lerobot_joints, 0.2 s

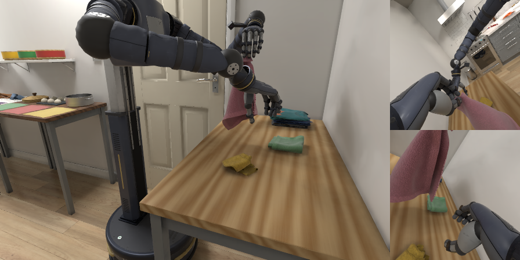R joints 61 53 -78 91 94 -31 -26, 588 -177 988, 13 20 -97, 61 75 23, 53, tips 15 13 124, 21 81 125, 4 81 125, -13 81 121, -27 84 109. L joints 55 25 -40 99 90 -72 -32, 506 -10 1171, 3 -37 -93, -5 93 -37, 0, tips 18 -41 123, 21 -58 125, 4 -55 124, -12 -52 121, -27 -54 109. Torso joints 817. Base. Camera 650 -878 1172, -36 87 -32, 93 38 -2
{"right_j1.pos": 61.3, "right_j2.pos": 52.8, "right_j3.pos": -78.2, "right_j4.pos": 91.1, "right_j5.pos": 94.1, "right_j6.pos": -31.3, "right_j7.pos": -25.9, "right_grip.pos": 55, "right_thumb_x.pos": 15.4, "right_thumb_y.pos": 13.1, "right_thumb_z.pos": 124.4, "right_index_x.pos": 21.4, "right_index_y.pos": 80.7, "right_index_z.pos": 125.4, "right_middle_x.pos": 3.8, "right_middle_y.pos": 80.9, "right_middle_z.pos": 125.4, "right_ring_x.pos": -12.9, "right_ring_y.pos": 81.3, "right_ring_z.pos": 121.4, "right_little_x.pos": -27.0, "right_little_y.pos": 83.8, "right_little_z.pos": 109.0, "left_j1.pos": 54.6, "left_j2.pos": 25.2, "left_j3.pos": -40.3, "left_j4.pos": 99.3, "left_j5.pos": 90.4, "left_j6.pos": -72.5, "left_j7.pos": -32.0, "left_grip.pos": 0, "left_thumb_x.pos": 18.3, "left_thumb_y.pos": -41.1, "left_thumb_z.pos": 122.8, "left_index_x.pos": 21.1, "left_index_y.pos": -58.3, "left_index_z.pos": 125.3, "left_middle_x.pos": 3.7, "left_middle_y.pos": -54.6, "left_middle_z.pos": 123.9, "left_ring_x.pos": -12.4, "left_ring_y.pos": -52.1, "left_ring_z.pos": 121.4, "left_little_x.pos": -27.3, "left_little_y.pos": -54.1, "left_little_z.pos": 109.3, "t1.pos": 817.2, "forward.pos": 0.0, "left.pos": 0.0, "turn_left.pos": 0.0}

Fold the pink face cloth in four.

{"right_j1.pos": 64.6, "right_j2.pos": 50.3, "right_j3.pos": -80.2, "right_j4.pos": 89.3, "right_j5.pos": 87.6, "right_j6.pos": -34.0, "right_j7.pos": -17.3, "right_grip.pos": 54, "right_thumb_x.pos": 15.3, "right_thumb_y.pos": 13.1, "right_thumb_z.pos": 124.3, "right_index_x.pos": 21.4, "right_index_y.pos": 80.5, "right_index_z.pos": 125.4, "right_middle_x.pos": 3.9, "right_middle_y.pos": 81.1, "right_middle_z.pos": 125.4, "right_ring_x.pos": -12.8, "right_ring_y.pos": 81.6, "right_ring_z.pos": 121.4, "right_little_x.pos": -28.0, "right_little_y.pos": 82.8, "right_little_z.pos": 109.0, "left_j1.pos": 56.3, "left_j2.pos": 23.4, "left_j3.pos": -41.1, "left_j4.pos": 96.1, "left_j5.pos": 92.8, "left_j6.pos": -75.2, "left_j7.pos": -35.6, "left_grip.pos": 0, "left_thumb_x.pos": 16.0, "left_thumb_y.pos": -49.2, "left_thumb_z.pos": 119.5, "left_index_x.pos": 20.5, "left_index_y.pos": -50.5, "left_index_z.pos": 122.6, "left_middle_x.pos": 3.9, "left_middle_y.pos": -54.2, "left_middle_z.pos": 123.5, "left_ring_x.pos": -12.4, "left_ring_y.pos": -52.9, "left_ring_z.pos": 121.4, "left_little_x.pos": -27.3, "left_little_y.pos": -54.1, "left_little_z.pos": 109.3, "t1.pos": 817.2, "forward.pos": -0.2, "left.pos": 0.0, "turn_left.pos": 0.0}
